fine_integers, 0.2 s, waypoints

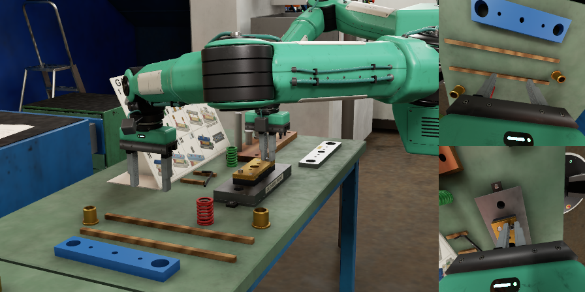R 498 -58 72, -2 -1 -100, -100 7 2, 12. L 595 371 121, 1 0 -100, 100 0 1, 68. Base. Camera -46 1349 513, 42 -87 -26, -90 -43 -3
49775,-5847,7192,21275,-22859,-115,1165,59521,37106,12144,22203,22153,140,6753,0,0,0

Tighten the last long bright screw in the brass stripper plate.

49780,-5765,7115,14874,-27475,-185,6,59547,37140,12106,22209,22157,141,6753,-4,6,2
